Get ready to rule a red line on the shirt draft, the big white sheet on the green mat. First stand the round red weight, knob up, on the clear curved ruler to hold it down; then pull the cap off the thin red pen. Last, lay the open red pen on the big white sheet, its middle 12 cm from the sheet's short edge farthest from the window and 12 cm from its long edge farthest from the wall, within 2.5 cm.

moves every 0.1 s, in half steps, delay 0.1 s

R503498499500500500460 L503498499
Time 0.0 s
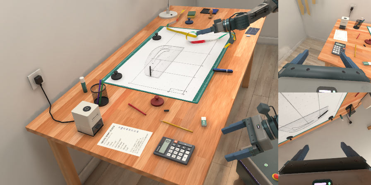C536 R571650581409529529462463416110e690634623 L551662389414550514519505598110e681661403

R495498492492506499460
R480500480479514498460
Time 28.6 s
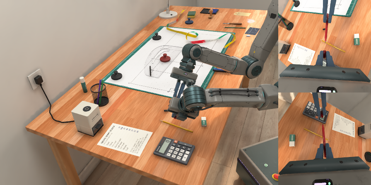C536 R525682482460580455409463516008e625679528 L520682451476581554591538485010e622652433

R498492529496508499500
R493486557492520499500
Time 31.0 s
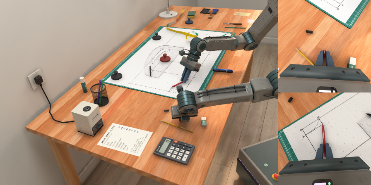C536 R543707551457587474449500586008e649678598 L530708475498587550600500503010e621649445

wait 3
R503498499500500500527 L503498499500500500526
hold
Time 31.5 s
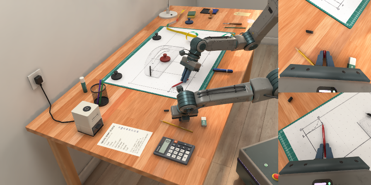C536 R543707551457587474449500586008e649678598 L530708475498587550600500503010e621649445

hold
hold
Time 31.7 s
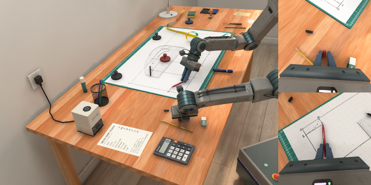C536 R543707551457587474449500586008e649678598 L530708474499587550600500503036e621649445

hold
L503498499
hold
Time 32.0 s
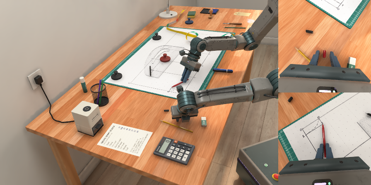C536 R543707551457587474449500586008e649678598 L530708474499587550600500503035e621649445

hold
hold
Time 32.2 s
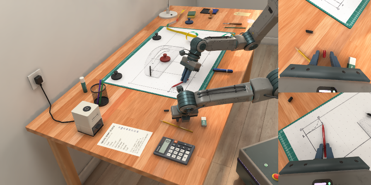C536 R543707551457587474449500586031e649678598 L530708474499587550600500503036e621649445

hold
R502486501 L503486499
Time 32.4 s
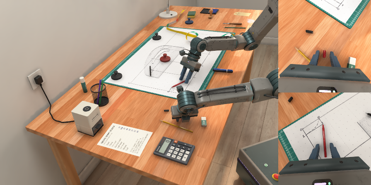C536 R543707551457587474449500586035e649678598 L530708474499587550600500503036e621649445

R504466501 L501466496
R509438504500500500540 L502438490500500500540
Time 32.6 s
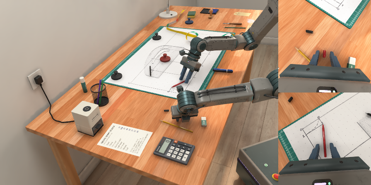C536 R543706551458587474449501586035e649677599 L530707474499587550600500503036e621649446

R518414509500500500540 L503416480500500500540
R524404511500500500540 L506404474500500500540
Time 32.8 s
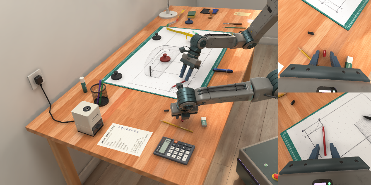C536 R544699552458587474449500586035e648675602 L530700473498587549600500503046e622650446

R527404513500500500540 L505406470500500500540
R522426510500500500540 L503426475500502500540
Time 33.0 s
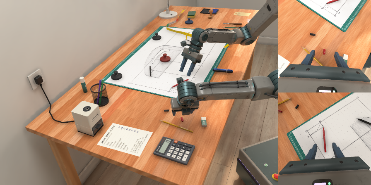C536 R547691553457587474449500586074e646670608 L530692471498587549600500504086e622650446

R515456506500500500537 L502456484500502500524
hold
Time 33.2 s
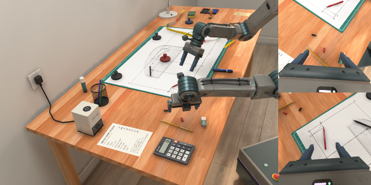C536 R548686554457587475449500586075e645667612 L530687469499587549600500503110e621649445

hold
hold
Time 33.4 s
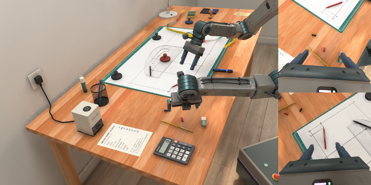C536 R548686554458587474449500586096e645667612 L530687469499587549600500503110e621649445

hold
hold
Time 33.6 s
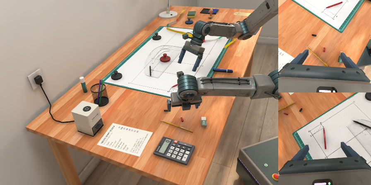C536 R548686554458587474449500586110e645667612 L530687469499587549600500503110e621649445

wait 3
R501496498 L503498497
hold
hold
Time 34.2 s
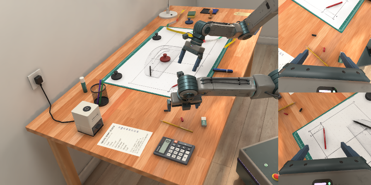C536 R548686554458587474449500586110e645667612 L530687469499587549600500503110e621649445

hold
hold
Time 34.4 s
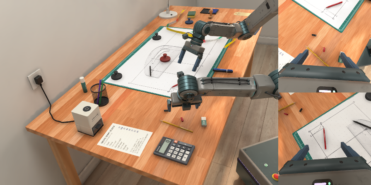C536 R548686554458587474449500586110e645667612 L530687468499587549600500503110e621649445

hold
hold
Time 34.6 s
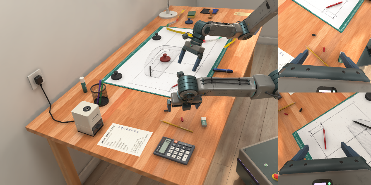C536 R548686554458587474449500586110e645667612 L530687468499587549600500503110e621649445

hold
hold
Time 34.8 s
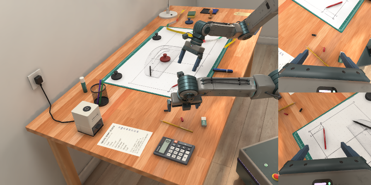C536 R548686554458587474449500586110e645667612 L530687468499587549600500503110e621649445

hold
hold
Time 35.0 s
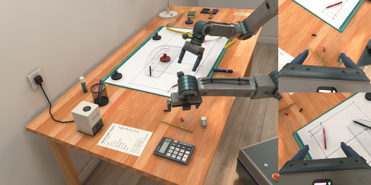C536 R548686554458587474449500586110e645667612 L530687468499587549600500503110e621649445

done
